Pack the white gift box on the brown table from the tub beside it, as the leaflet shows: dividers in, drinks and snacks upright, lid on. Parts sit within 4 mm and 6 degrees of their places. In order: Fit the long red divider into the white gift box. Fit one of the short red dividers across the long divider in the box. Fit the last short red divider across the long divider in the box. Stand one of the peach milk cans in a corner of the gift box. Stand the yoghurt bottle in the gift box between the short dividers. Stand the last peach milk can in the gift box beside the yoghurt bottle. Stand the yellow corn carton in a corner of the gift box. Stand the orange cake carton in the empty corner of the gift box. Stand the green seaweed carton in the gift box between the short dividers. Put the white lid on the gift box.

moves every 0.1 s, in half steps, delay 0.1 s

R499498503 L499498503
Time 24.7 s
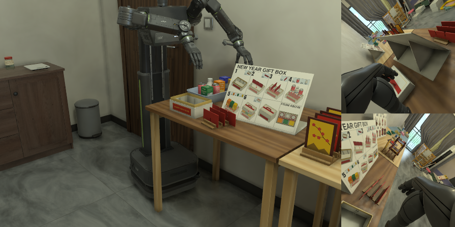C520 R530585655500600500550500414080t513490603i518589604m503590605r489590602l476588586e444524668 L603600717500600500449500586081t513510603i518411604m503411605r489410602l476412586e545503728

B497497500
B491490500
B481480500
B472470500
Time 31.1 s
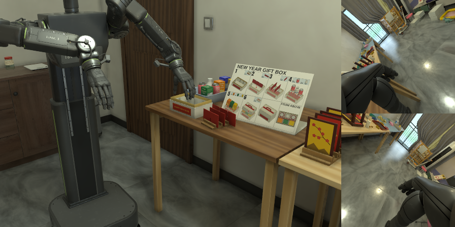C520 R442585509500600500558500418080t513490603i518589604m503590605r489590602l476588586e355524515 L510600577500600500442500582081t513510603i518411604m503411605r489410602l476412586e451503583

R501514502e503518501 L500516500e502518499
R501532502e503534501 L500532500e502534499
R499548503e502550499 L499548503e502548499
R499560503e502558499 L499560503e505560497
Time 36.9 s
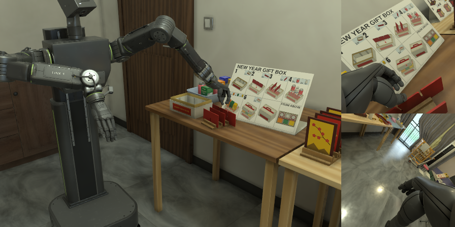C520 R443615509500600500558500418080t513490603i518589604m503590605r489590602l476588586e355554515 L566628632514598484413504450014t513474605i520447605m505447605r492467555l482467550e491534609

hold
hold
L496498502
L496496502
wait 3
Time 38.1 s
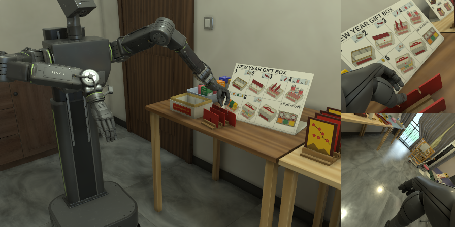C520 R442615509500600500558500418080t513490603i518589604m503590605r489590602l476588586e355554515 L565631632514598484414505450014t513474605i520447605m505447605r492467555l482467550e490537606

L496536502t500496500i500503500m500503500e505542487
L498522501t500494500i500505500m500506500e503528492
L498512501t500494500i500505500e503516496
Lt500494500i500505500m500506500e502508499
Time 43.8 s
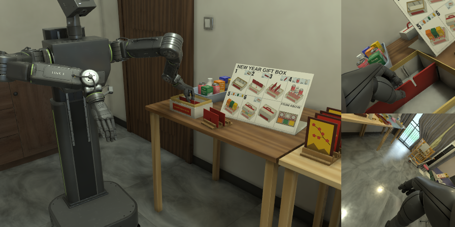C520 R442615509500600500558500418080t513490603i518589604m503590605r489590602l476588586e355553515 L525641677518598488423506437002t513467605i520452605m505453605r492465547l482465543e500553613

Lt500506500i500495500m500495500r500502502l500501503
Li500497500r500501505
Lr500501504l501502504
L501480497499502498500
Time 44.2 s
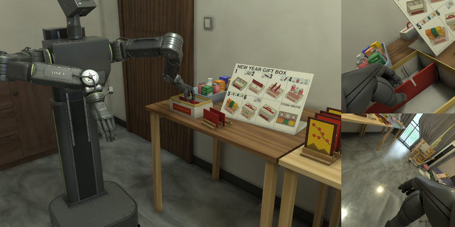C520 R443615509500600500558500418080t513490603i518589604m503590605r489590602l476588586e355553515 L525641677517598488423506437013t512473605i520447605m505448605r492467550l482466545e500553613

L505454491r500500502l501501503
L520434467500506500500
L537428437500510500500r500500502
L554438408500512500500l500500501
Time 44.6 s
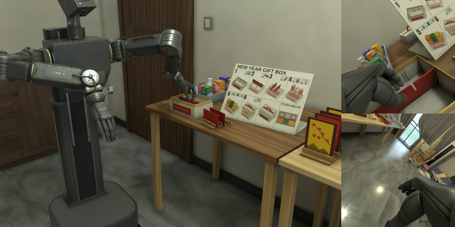C520 R443615509500600500558500418080t513490603i518589604m503590605r489590602l476588586e355553515 L526635675518598487422506438014t512474605i520447605m505447605r492467553l482467549e498547612

L564452391500512500500
L568470385498512501500r500500501
L570482381498510501500
L570494381500510500500
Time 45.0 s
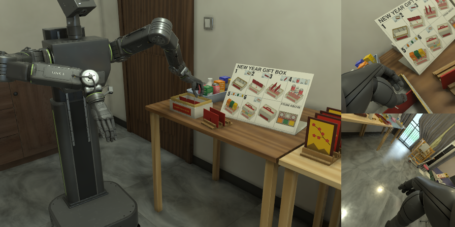C520 R442615509500600500558500418080t513490603i518589604m503590605r489590602l476588586e355553515 L537626658516598486418506444014t512474605i520447605m505447605r492467555l482467550e487535604

L570502381500510500500e472500473
L562510396500510500500e483512477
L551514415498508501500
L532512445
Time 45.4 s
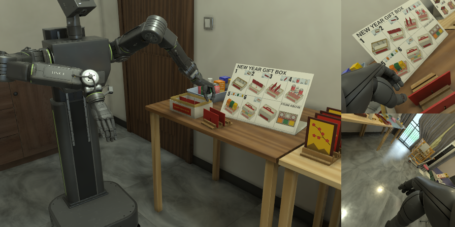C520 R442615509500600500558500418080t513490603i518589604m503590605r489590602l476588586e355553515 L549626638515598485414505449014t512474605i520447605m505447605r492467555l482467550e482534599

L516506473
L503502492499502498500
hold
hold
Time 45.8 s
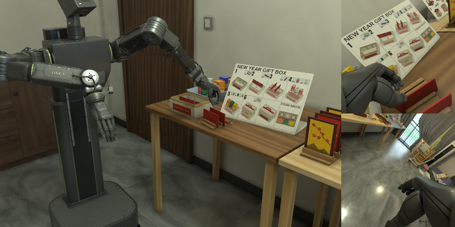C520 R443615509500600500558500418080t513490603i518589604m503590605r489590602l476588586e355554515 L554628630514598484413504450014t512474605i520447605m505447605r492467555l482467550e482535599

L499522503
L500544504e504560476
L499556503
L498550501t500497500i500502500m500503500
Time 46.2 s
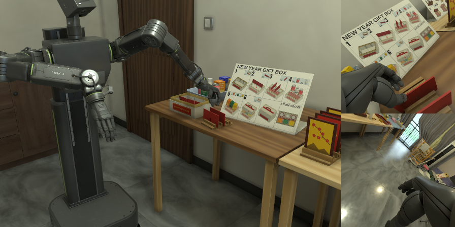C520 R442615509500600500558500418080t513490603i518589604m503590605r489590602l476588586e355554515 L554631631514598484413505451014t512474605i520447605m505447605r492467555l482467550e482539597

L496534502t500494500i500504500m500505500
L496518502m500505500
Lt500494500i500504500m500506500
L498500501t500495500i500504500m500506500
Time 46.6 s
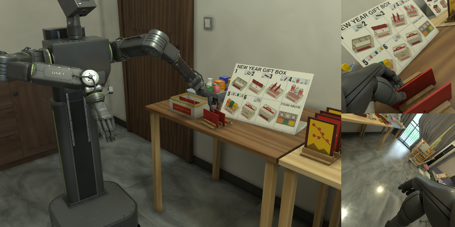C520 R443615509500600500558500418080t513490603i518589604m503590605r489590602l476588586e355553515 L554638631514598484413505451006t513469605i520450605m505451606r492467555l482467550e483548594

Lt500495500i500504500m500505500
Lt500500499i500505500m500501499
Lt500498499m500502499
L498496501t501491497i500501499m499505498
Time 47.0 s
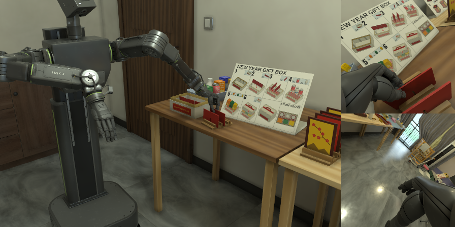C520 R442615509500600500558500418080t513490603i518589604m503590605r489590602l476588586e355553515 L554638631515598484413505451000t512468605i520454606m506455606r492467555l482467550e483548594

L498474501t501486495i499502498m499507497r500500498l500500498
L497446504500502500500t501484495i499503498m499507497
L496416511500516500500i499505498r500500497l501500498
L491398519500530500500l501500498
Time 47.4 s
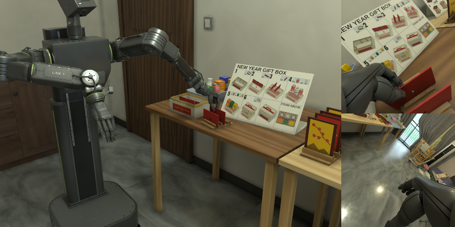C520 R443615509500600500558500418080t513490603i518589604m503590605r489590602l476588586e355553515 L554635631514598484413505451000t512466605i520454605m505455606r492467554l482467549e482544595

L487400533500542500500t501487496m499508496r500500498
L481414544500548500500
L477430555500550500500t501487495r500500498l500500498
L475440560500550500500e522452561
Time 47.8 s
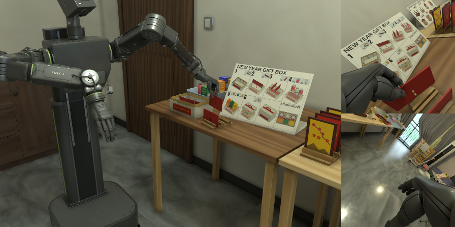C520 R442615509500600500558500418080t513490603i518589604m503590605r489590602l476588586e355553515 L552619635511598482405505470000t513466605i520454605m504455606r492467551l483467547e481530601

L473450561500550500500r500500498l500500498
L471458565500550500500
L471464566498548501500
L471470566498548501500r499499499l500499499
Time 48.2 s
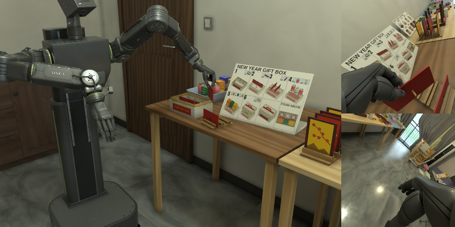C520 R443615509500600500558500418080t513490603i518589604m503590605r489590602l476588586e355554515 L547609645505598480400505500000t513466605i520454605m504455606r492467549l483467545e485523612

L471478566500548500500
L471484566500550500500e532484587
L471492566500550500500e526474607
L471498565500550500500i498506497r500499499l500499499e519470621
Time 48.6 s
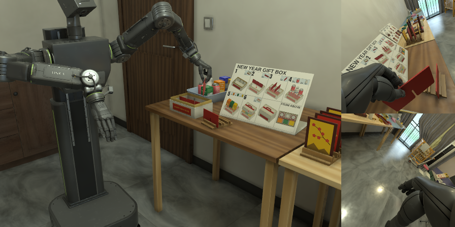C520 R443615509500600500558500418080t513490603i518589604m503590605r489590602l476588586e355554515 L542605656499598479404505529000t513466605i520454605m504455606r492466548l482466544e491520625

L471508562500550500500e514476624
L474516558500550500500e510488621
L477530550500548500500e512506611
L481542544500546500500e520526590
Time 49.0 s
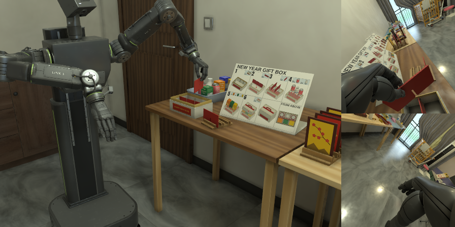C520 R443614509500600500558500418080t513490603i518589604m503590605r489590602l476588586e355554515 L537606667493598480417505556000t512466605i519454605m504455606r492465547l482465543e493516646

L484550532500540500500e525536563
L490548520500532500500e521536550
L493534510500520500500e513522532
hold
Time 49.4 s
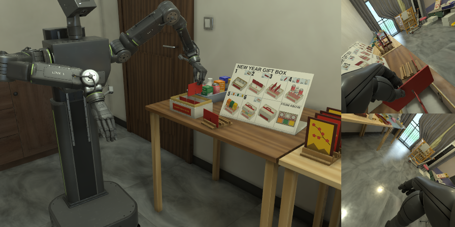C520 R443614509500600500558500418080t513490603i518589604m503590605r489590602l476588586e355554515 L535614673488598482434505575000t512466605i519454605m504455606r492465547l482465543e497520660

hold
L497498499t500488495r500499499l500499500
hold
hold
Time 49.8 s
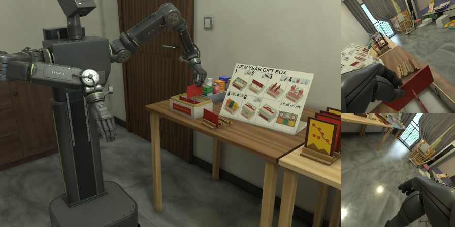C520 R443615509500600500558500418080t513490603i518589604m503590605r489590602l476588586e355554515 L534617674487598483437505578000t512466605i519454605m504456606r492465547l482465543e497522662

L501504502495504503500
L503510505492508506500e507520530
L503514507490510507500
L503516507492508506500
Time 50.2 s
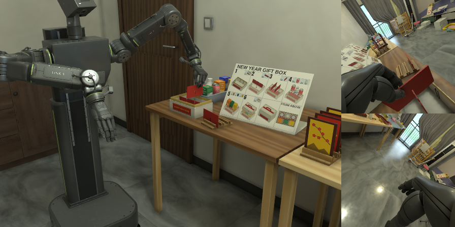C520 R443615509500600500558500418080t513490603i518589604m503590605r489590602l476588586e355554515 L535618674485597480439506579000t512466605i519454605m504456606r492464547l482464543e498523664

L500516504495506504500
L498516501
L497514499501502497500
L495512498504500494500
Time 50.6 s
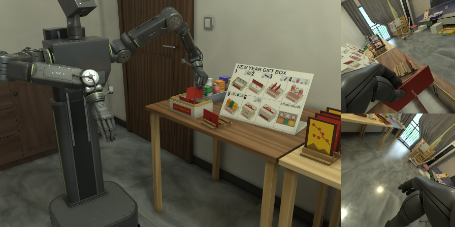C520 R443615509500600500558500418080t513490603i518589604m503590605r489590602l476588586e355554515 L535621674481596478442507581000t512466605i519454605m504456606r492464547l482464543e499527668

L493512499507500490500
L492514497508500489500
L491522495509500491500
L493528494507500492500
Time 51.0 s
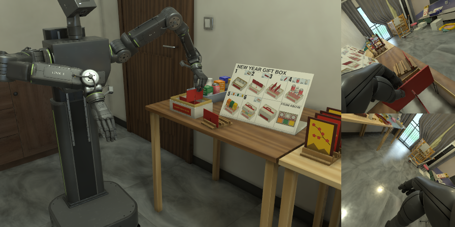C520 R443615509500600500558500418080t513490603i518589604m503590605r489590602l476588586e355554515 L535624674486597482442507581000t512466605i519454605m504456606r492464547l482464543e499527668

L495524498
hold
hold
Lt499487496i499506498r500499500
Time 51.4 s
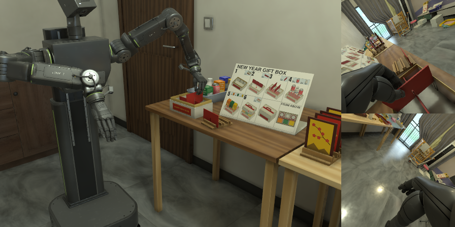C520 R443615509500600500558500418080t513490603i518589604m503590605r489590602l476588586e355554515 L535627674489598484442506582000t512466605i519454605m504456606r492464547l482464543e500528668

hold
L497500499
L497518499
L497538499
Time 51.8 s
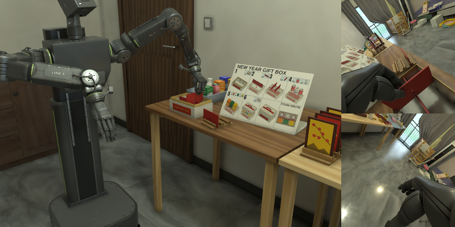C520 R443615509500600500558500418080t513490603i518589604m503590605r489590602l476588586e355554515 L535628674489598484442506582000t511466605i519454605m504456606r492464547l482464543e500528668

L498552501
L498556501500498500500
L498546501
L496534502t500490496i499505498m500506497
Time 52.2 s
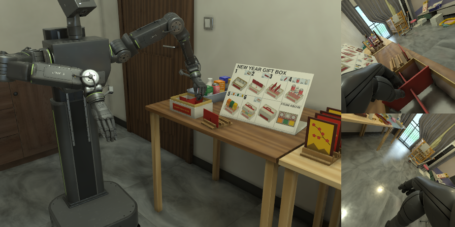C520 R443615509500600500558500418080t513490603i518589604m503590605r489590602l476588586e355554515 L535637674488598484442506581000t511466605i519454605m504456606r492464547l482464543e502533671

L496520500t500497499i500502499m500502499
L496510502t500501500i500499500m500499500
Lt500501500i500498500
Lt500502500i500498500m500498500
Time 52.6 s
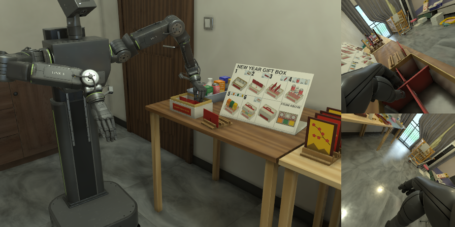C520 R442615509500600500558500418080t513490603i518589604m503590605r489590602l476588586e355554515 L534640674489598484442506581001t512467605i519453605m504455606r492464547l482464543e502536673

Lt500502500i500497500m500497500
Lt500507499i500494500m500494499r500501501l500501501
L497498499i500494500m500494499l500500502
Lt501505499i500497500r500502505l500501503
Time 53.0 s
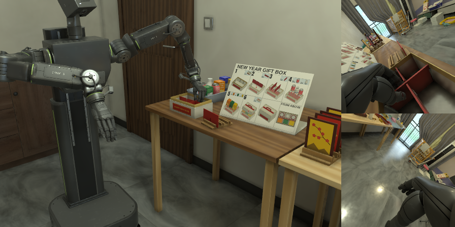C520 R443615509500600500558500418080t513490603i518589604m503590605r489590602l476588586e355554515 L534641674489598484442506581010t512471605i519449605m504450606r492464547l482465543e502537673

Lt501502500i501500500m501498500r500501503l501502505
Lt501500500r500501506
Ll500500502
Lr500500504l500500501
